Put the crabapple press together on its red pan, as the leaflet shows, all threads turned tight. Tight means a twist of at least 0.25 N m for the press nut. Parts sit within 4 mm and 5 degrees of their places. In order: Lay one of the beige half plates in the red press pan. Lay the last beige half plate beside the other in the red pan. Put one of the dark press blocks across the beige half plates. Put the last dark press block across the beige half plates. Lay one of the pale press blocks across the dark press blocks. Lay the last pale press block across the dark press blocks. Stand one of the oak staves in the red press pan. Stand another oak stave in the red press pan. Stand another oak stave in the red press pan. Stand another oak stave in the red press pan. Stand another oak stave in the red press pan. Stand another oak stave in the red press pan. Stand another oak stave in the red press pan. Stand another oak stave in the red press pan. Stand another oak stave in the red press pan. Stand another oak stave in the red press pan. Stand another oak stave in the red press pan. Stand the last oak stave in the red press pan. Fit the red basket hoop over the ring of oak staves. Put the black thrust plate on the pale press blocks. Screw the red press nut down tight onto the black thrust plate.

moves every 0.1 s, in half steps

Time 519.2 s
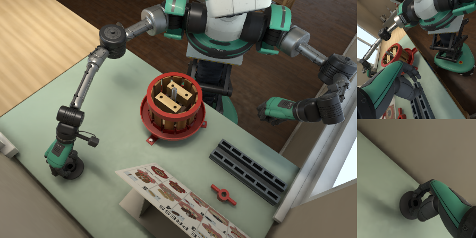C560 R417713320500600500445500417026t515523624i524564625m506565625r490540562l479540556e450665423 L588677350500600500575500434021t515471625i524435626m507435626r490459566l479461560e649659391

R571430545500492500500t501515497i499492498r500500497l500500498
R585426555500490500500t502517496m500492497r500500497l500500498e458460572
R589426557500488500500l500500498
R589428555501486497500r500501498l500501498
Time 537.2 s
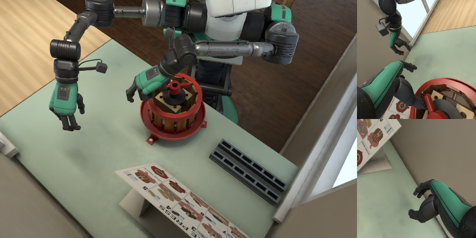C560 R430676346500600500483500401042t515518624i523575626m506575625r490540566l478539559e436655451 L485668367500600501596500528096t515509623i524396625m506395626r490460566l479461559e588636394

L499500569498484501500t504497500e521480503
L530500569t505500499e546482494
L556500550t504502499e565484490
L572500523t501503499
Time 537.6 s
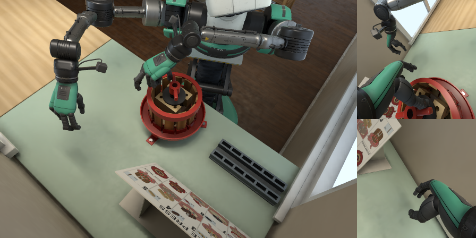C560 R430676347501600500483500401042t515518624i523575626m506575625r490540566l478539559e436655451 L492669379499600500595501532096t520506623i524396625m506395626r490460566l479461559e597632394

L572498487500500500500t500502500
L561498459t501501500
L536500437t499501500
L508502426t497500500e491520489
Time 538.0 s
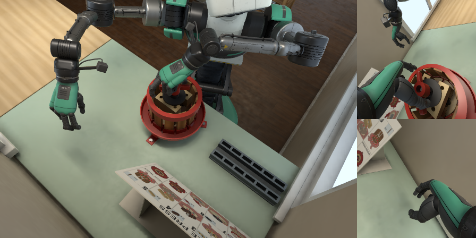C560 R430676347500600500483500401042t515518624i523575626m506575625r490540566l478539559e436655451 L503669369499600500595501532096t522508623i524396625m506395626r490460566l479461559e609634390

L473502432e455516496
L445500447t495499500e428514503
L429500479t496499500
L425500510t497498500
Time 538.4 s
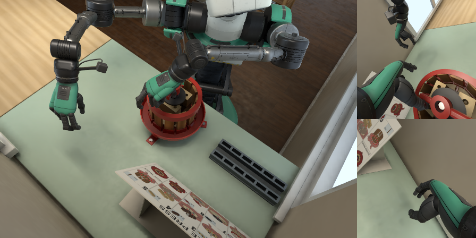C560 R430676347500600500483500401042t515518624i523575626m506575625r490540566l478539559e436655451 L494669360500600500595500532096t517509623i524396625m506395626r490460566l479461559e595637391

L439502541
L458502565
L493500575e514472510
L525500572
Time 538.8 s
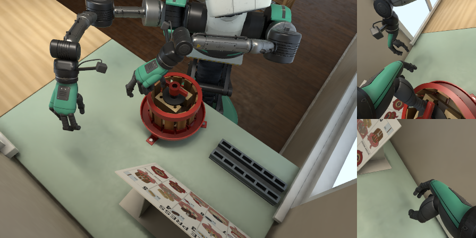C560 R430676347501600500483500401042t515518624i523575626m506575625r490540566l478539559e436655451 L485669374500600500595500532096t514506623i524396625m506395626r490460566l479461559e590635394

L555500553t502501500
L572500528
L574500493t502502500e573496489
L565500464e557504490
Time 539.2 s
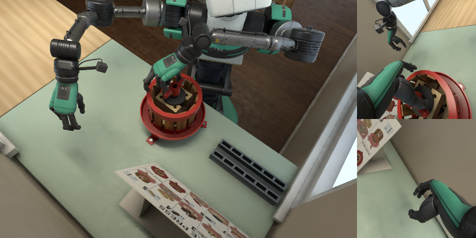C560 R430676347501600500483500401042t515518624i523575626m506575625r490540566l478539559e436655451 L500670377499600499595501532096t518506623i524396625m506395626r490460566l479461559e605632392

L540500439
L512500426t499501500
L478500429t498500500
L450500444t497500500
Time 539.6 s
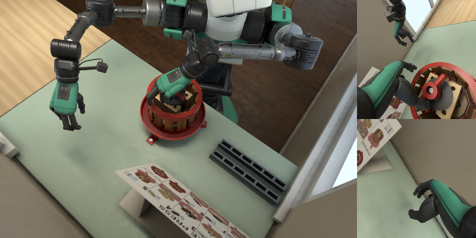C560 R430676347500600500483500401042t515518624i523575626m506575625r490540566l478539559e436655451 L500670362500600500595500532096t518509623i524396625m506395626r490460566l479461560e605636390

L431502473
L424502503e420502520
L435500536t499498500
L454498562
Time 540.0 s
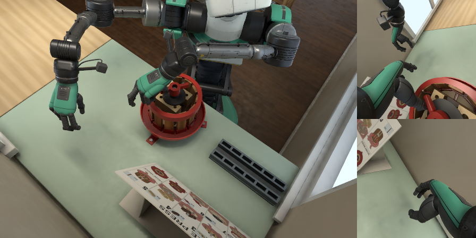C560 R430676347500600500483500401042t515518624i523575626m506575625r490540566l478539559e436655451 L486670365500600500595500532096t514508623i524396625m506395626r490460566l479461560e589637393

L488500574t501499500
L518502574t502500500
L550500556e562472496
L569500534t503501500e575476495
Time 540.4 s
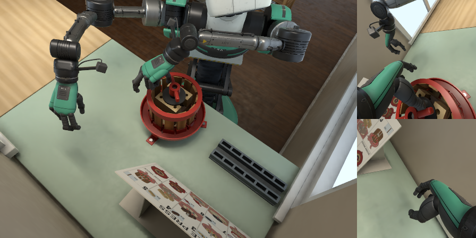C560 R430676347501600500483500401042t515518624i523575626m506575625r490540566l478539559e436655451 L491670378499600499595501532096t515506623i524396625m506395626r490460566l479461560e596633393

L575500499e575492490
L569502470e562508486
L546500449e537514488
L522500446
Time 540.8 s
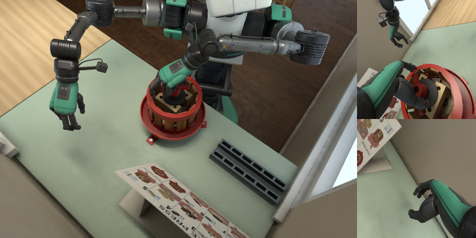C560 R430676347500600500483500401042t515518624i523575626m506575625r490540566l478539559e436655451 L503671372499600500595501532096t519507623i524396625m506395626r490460566l479461560e609633391

L505500459
L496498474t498501500
L497498488
Lt497500500
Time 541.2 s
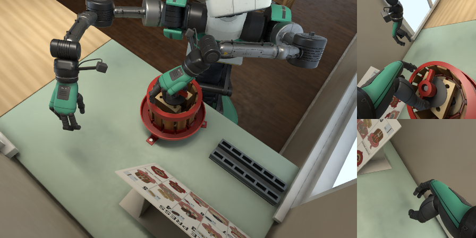C560 R430676347500600500483500401042t515518624i523575626m506575625r490540566l478539559e436655451 L503671367500600500595500532096t518509623i524396625m506395626r490460566l479461560e608635390

Lt497499500
hold
hold
hold
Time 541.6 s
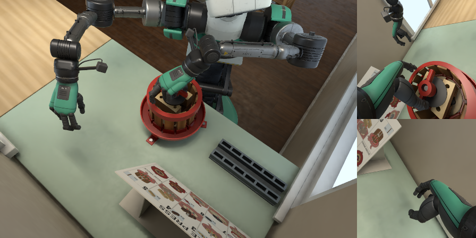C560 R430676347500600500483500401042t515518624i523575626m506575625r490540566l478539559e436655451 L503671367500600500595500532096t517509623i524396625m506395626r490460566l479461560e608635390

Lt498499500
hold
L499500498
L496498490t497499500
L494496483
